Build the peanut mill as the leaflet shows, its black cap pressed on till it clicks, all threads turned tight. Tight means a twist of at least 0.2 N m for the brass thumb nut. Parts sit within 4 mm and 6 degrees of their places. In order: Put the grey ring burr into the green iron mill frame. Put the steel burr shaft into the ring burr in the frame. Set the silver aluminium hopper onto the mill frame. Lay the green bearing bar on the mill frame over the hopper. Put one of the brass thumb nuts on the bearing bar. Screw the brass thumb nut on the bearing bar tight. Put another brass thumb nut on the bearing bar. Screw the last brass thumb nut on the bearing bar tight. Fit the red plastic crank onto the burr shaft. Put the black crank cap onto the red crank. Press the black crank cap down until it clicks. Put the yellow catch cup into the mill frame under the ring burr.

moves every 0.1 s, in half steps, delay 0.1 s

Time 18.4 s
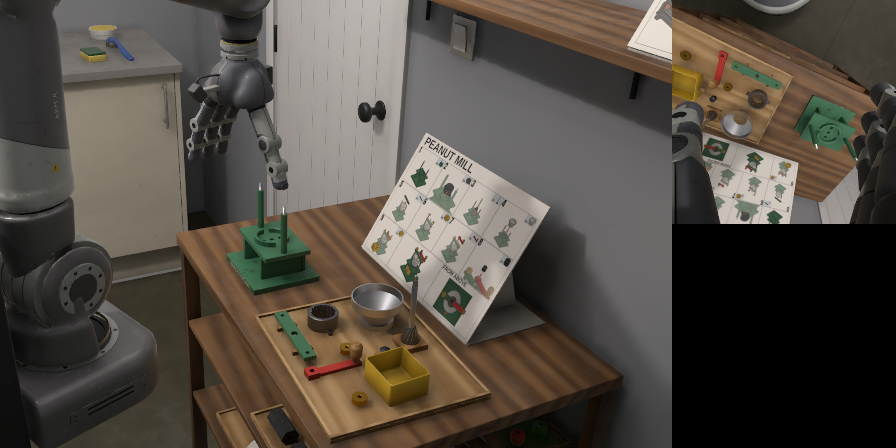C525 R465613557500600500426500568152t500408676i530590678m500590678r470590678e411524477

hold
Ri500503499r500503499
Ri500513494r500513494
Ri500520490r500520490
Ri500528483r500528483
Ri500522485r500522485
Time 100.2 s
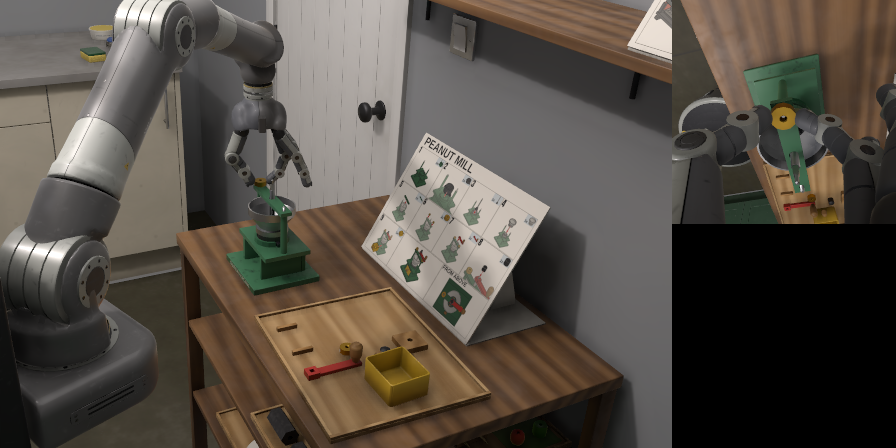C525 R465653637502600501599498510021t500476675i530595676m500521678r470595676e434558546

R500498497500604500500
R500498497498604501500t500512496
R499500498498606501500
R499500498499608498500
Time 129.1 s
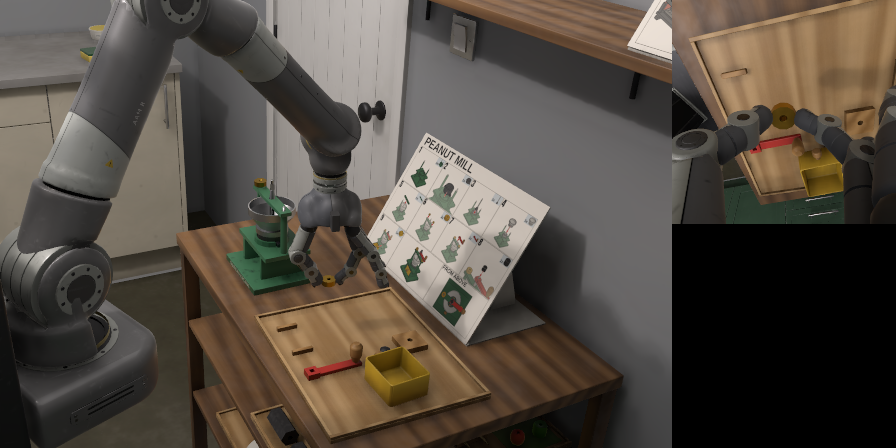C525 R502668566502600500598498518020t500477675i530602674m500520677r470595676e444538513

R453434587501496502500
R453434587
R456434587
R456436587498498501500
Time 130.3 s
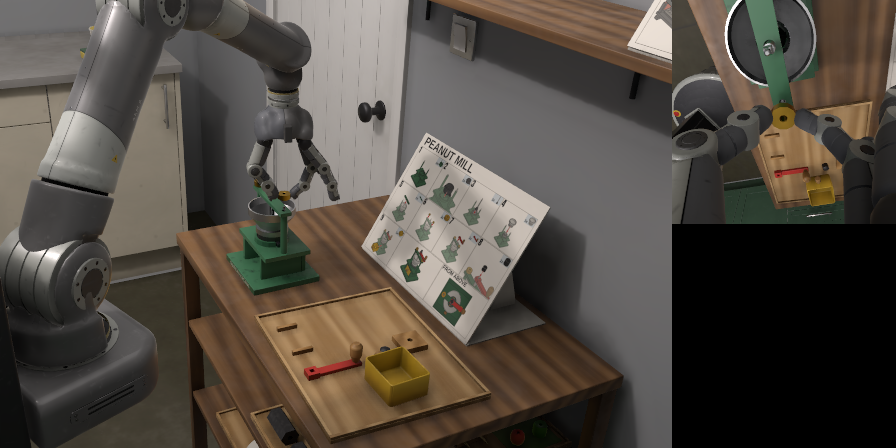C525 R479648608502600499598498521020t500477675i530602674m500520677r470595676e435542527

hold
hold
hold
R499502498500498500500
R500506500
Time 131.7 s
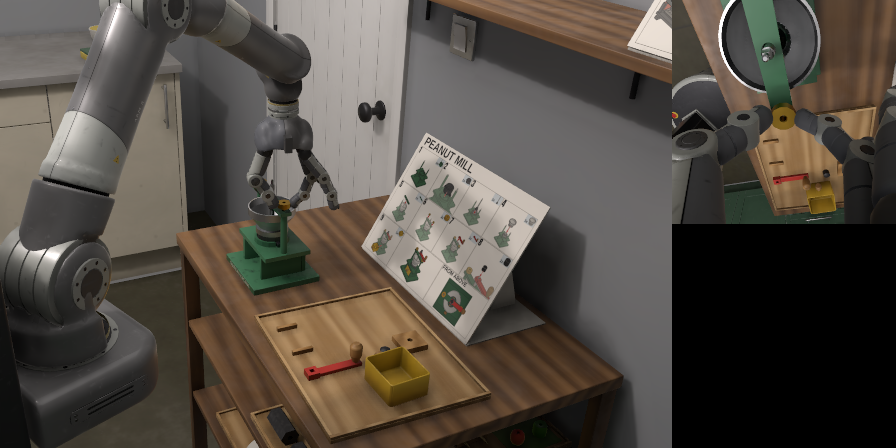C525 R479653608502600500598498521020t500477675i530602674m500520677r470595676e436544529

R500502500501568502500
R502502499501598502500
R502502499500608500500
R500502500500610500500
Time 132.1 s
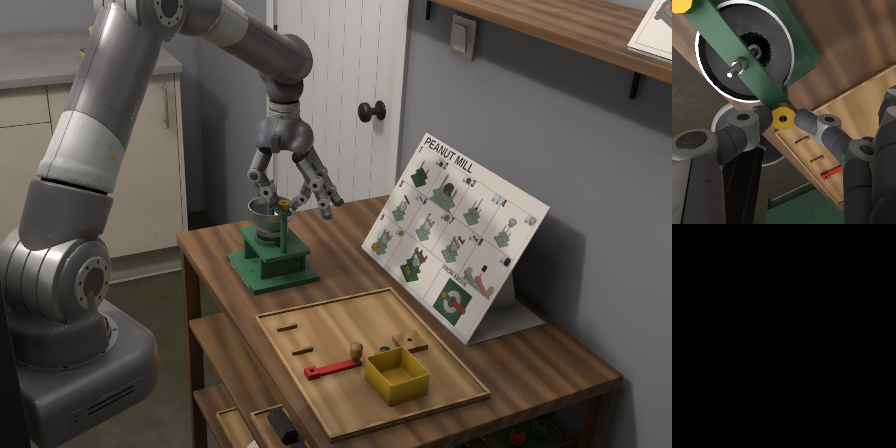C525 R479653608501600500595499468020t500476675i530602674m500520677r470595676e434544530

R499502498500610500500
R500500500498608501500
R500500500498608501500e485506513
R500502500500608500500
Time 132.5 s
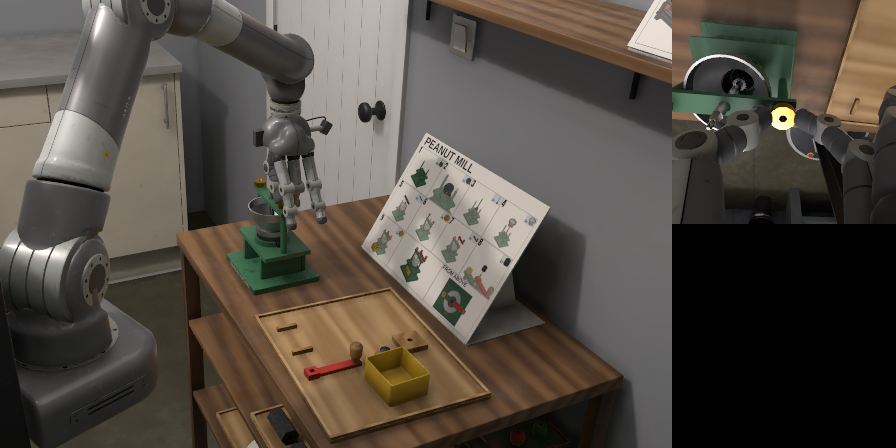C525 R479653608499600499539499408020t500476675i530602674m500520677r470595676e429545533

R500502500502608499500
R500502500499606498500t500506498i500504497m500491497
R500500500500606500500t500502499i500502499m500497499
R500500500500602500500t500499500i500501500m500501500
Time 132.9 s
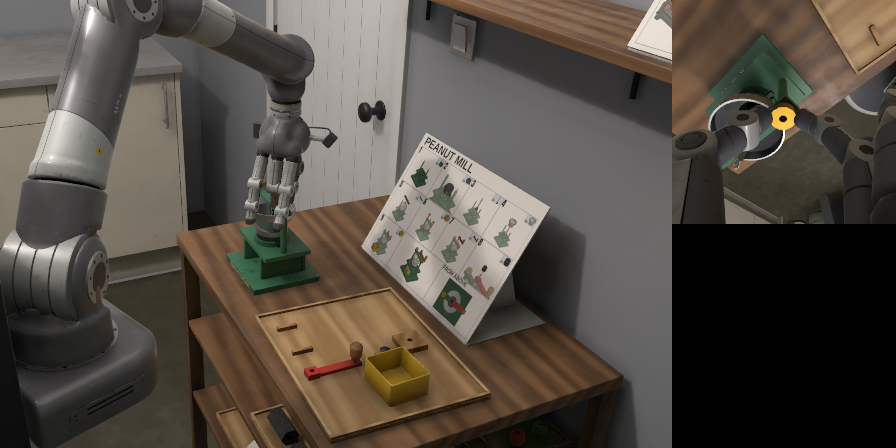C525 R479653608499600499459499409020t500476675i530602674m500520677r470595676e424546536

R500500500499568498500t500498500m500502500
R501502502497524500500t500496500m500503500
R500502500498466501500i500499500m500503500
R502500499500418500500i500504498m500504500r500505497
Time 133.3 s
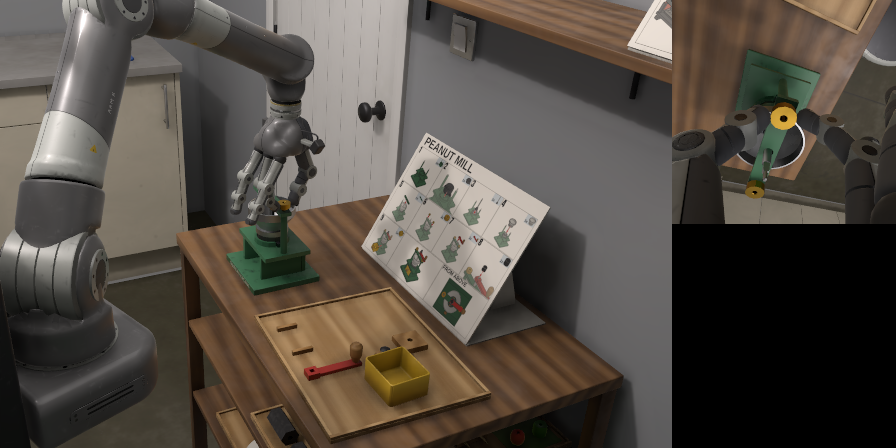C525 R479653608499600499429498430026t500474675i530602674m500523678r470595676e420548539

R502498499500398500500i500512492r500515492
R500498500500396500500i500515490r500520488
R500500500500396500500t500499500r500519488
R500500500500396500500i500510492m500501500r500515489
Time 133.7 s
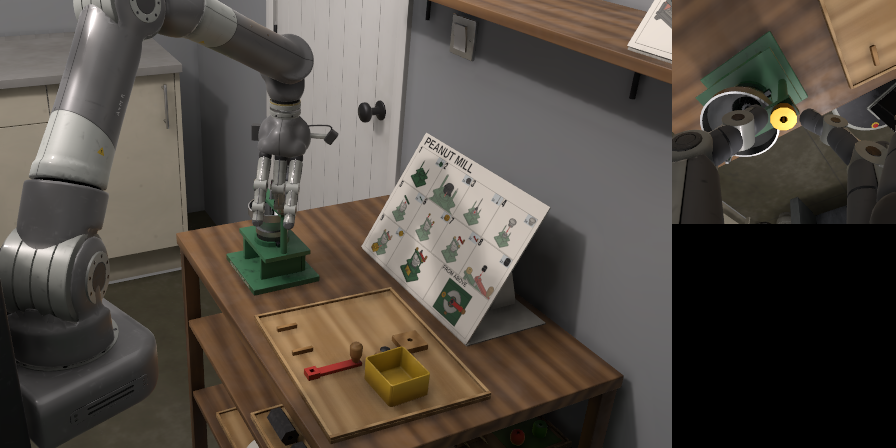C525 R479653608500600498497498400031t500472675i530614666m500526678r470611667e425546536

R500500500500396500500i500507494r500510493
R500500500500396500500r500506495
R499498498501396502500i500505496r500503497
R499498498501396502500i500505496
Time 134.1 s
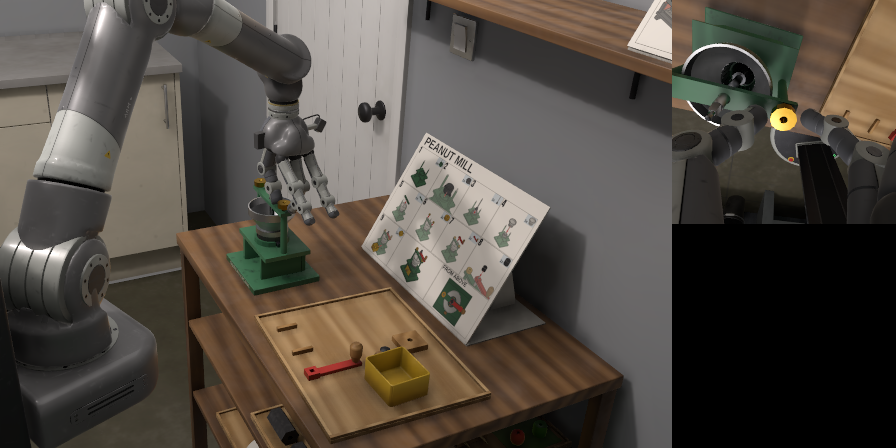C525 R479653608502600499570498429032t500471675i530619662m500527678r470623658e430545533

R500500500500396500500i500505496
R500500500500396500500r500501499
R500500500500396500500i500502498
R502500499500398500500
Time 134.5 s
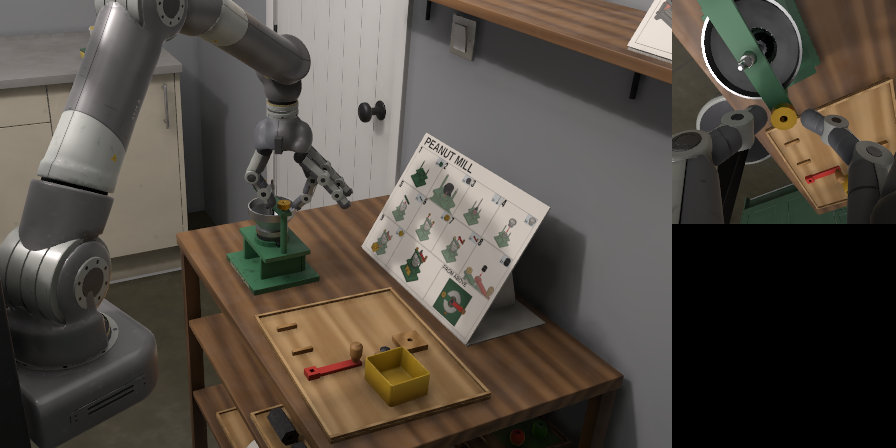C525 R479653608502600500600498492032t500471675i530623658m500527678r470624657e434543529

R500500500500398500500
R500500500500396500500t500502500m500497500
R499500498500396500500t500504500m500496500
R502500499498402501500m500496500
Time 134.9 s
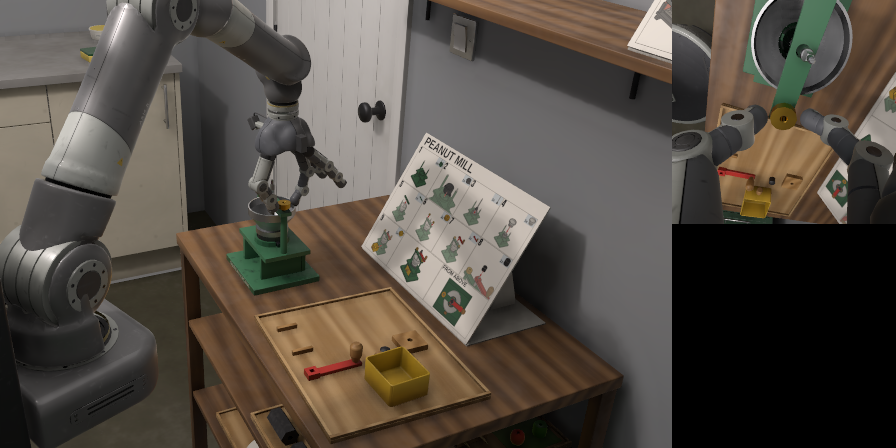C525 R479653608502600501575498566032t500471675i530625657m500527678r470624657e439543526

R502500499498436501500t500504500m500496500
R500500500t500499500m500499500
R500498500500534500500t500507498i500497503m500487496r500498502
R498500501500582500500t500515494i500493506m500475489r500496504
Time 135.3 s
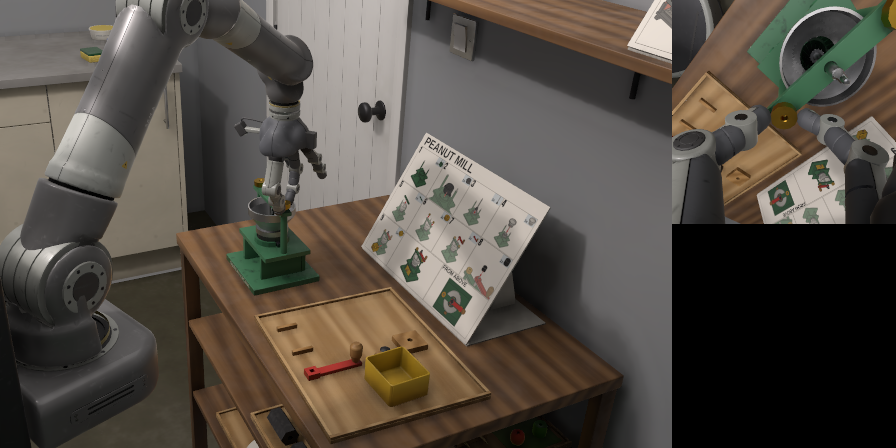C525 R479653608501600501539499592025t500474675i530625657m500523678r470624657e442543525

R498500501500602500500t500521492i500493506m500468485r500493506
R499498498500604500500t500518493i500492506m500472487r500492506
R499498498500604500500i500492506m500473489r500492506
R498498501500604500500t500517494i500492506m500475489r500492506
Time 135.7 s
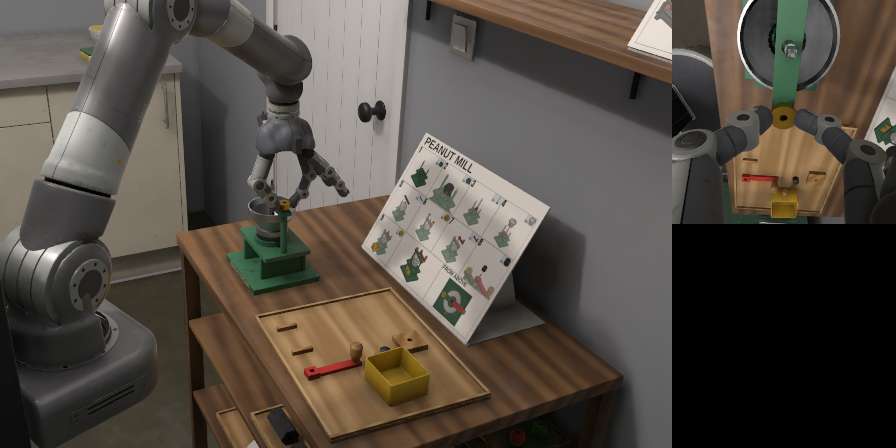C525 R479653608501600500592499539019t500477675i530616664m500520677r470617663e438543527

R498498501500604500500t500516494i500492505m500476490r500492505
R500498500499604498500t500515495i500492505m500477491r500492505
R500498500499604498500t500514495i500492505m500478491r500492505
R501498502502604499500t500513495i500492505m500479491r500492505
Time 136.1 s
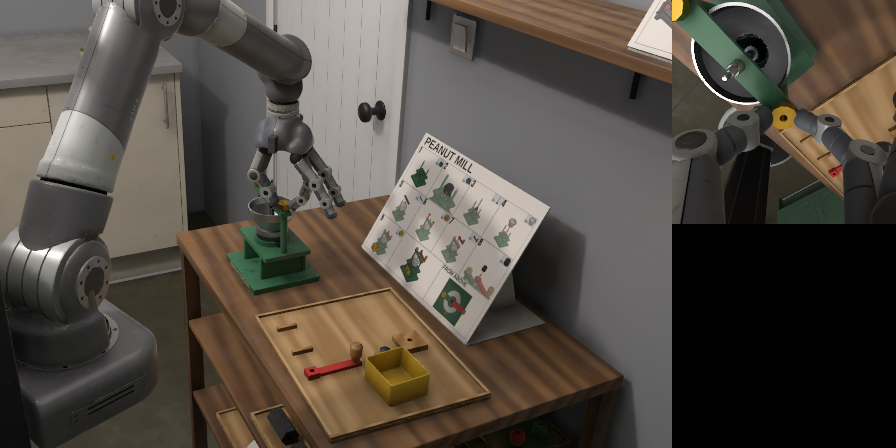C525 R479653608501600499592498461019t500477675i530607670m500520677r470607669e433544530

R501500502502604499500t500512496m500480492r500492505
R500500500500604500500m500481493r500491504
R503498500500604500500t500511496m500482493e486506512
R503498500500604500500
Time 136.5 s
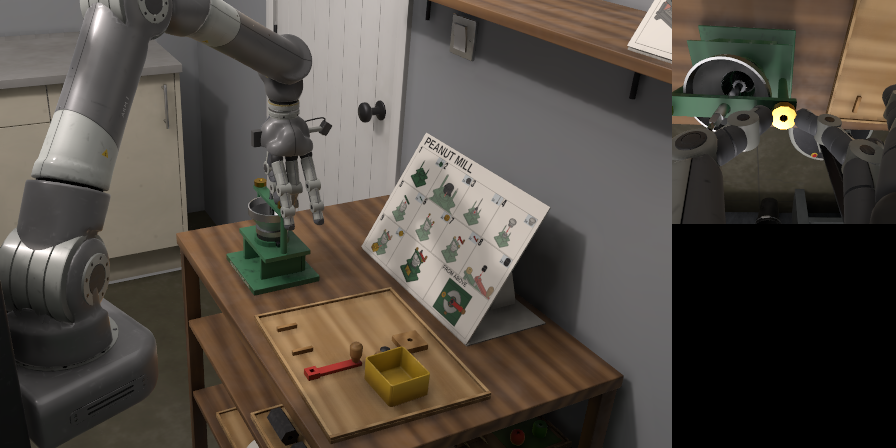C525 R479653608500600499536499407020t500477675i530600675m500520677r470597675e428545534

R502500499500604500500m500483493r500499501
R502500499499604498500t500508497m500487495
R502498499499604498500t500503499m500495498
R502498499500600500500t500499500m500501500r500500499
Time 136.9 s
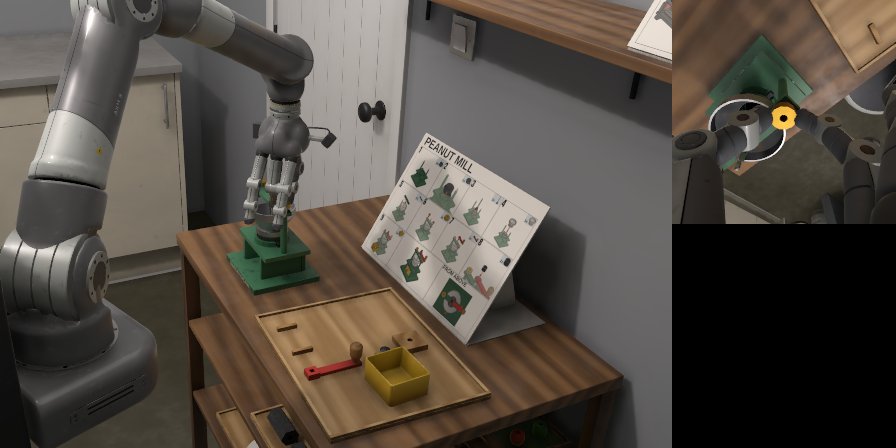C525 R479653608499600498467498406020t500477675i530600675m500520677r470595676e424547537

R502500499500566500500t500498500m500502500r500500499
R502500499500526500500t500497500m500503500
Rt500497500
R500500500500500500500t500498500
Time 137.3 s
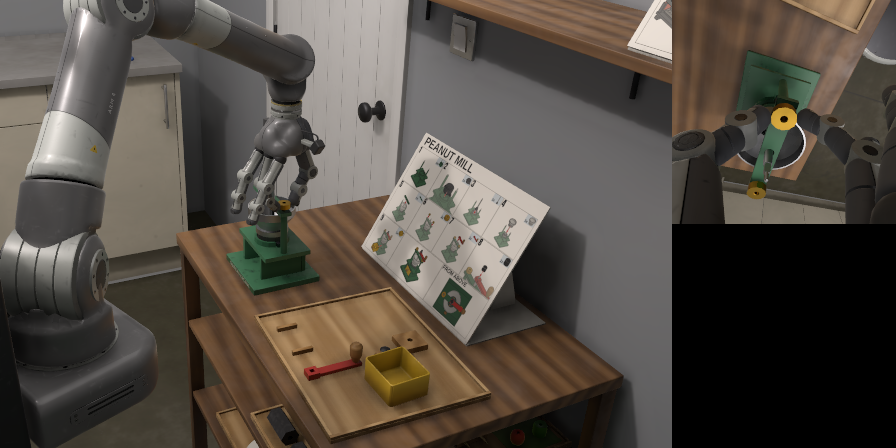C525 R479653608499600499425498434026t500474675i530600675m500523678r470595675e420548539

Ri500509494m500502500r500510495
Rt500498500i500514491m500503500r500519490
R500500500500494500500t500498501i500515490r500518490
R500500500500458500500i500516489r500517489
R500500500500418500500i500512491r500512491
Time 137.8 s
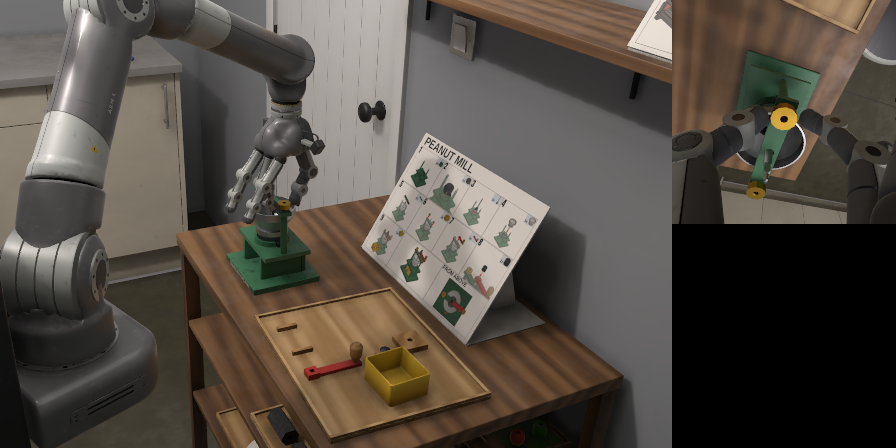C525 R479653608499600499425498433030t500472675i530609669m500526678r470608669e420548539

R500500500500400500500i500508493r500509493
R500500500500398500500i500504496r500505496
R500500500500396500500
R500500500500396500500i500503497r500501499
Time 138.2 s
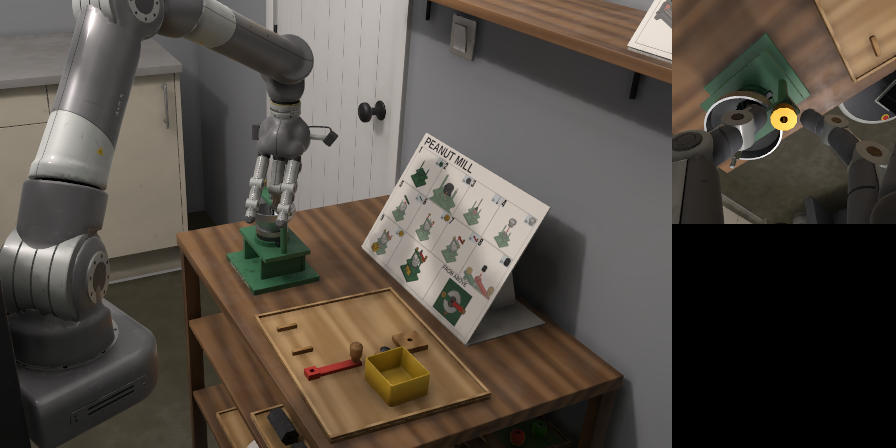C525 R479653608500600498487498401032t500471676i530621660m500527678r470623658e425546536

R499500498500396500500i500503497
R499500498500396500500i500503497
R500498500498396501500i500503497
R502498499498396501500i500503497
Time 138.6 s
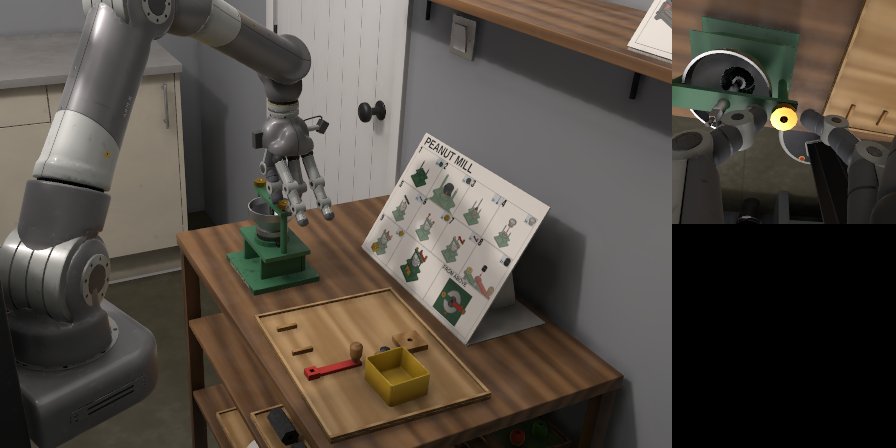C525 R479653608502600499555498416033t500471676i530619662m500527678r470624657e430545533

R500500500501396502500i500506494
R499500498501398502500i500507494
R500500497500398500500
R500500500500396500500i500503497
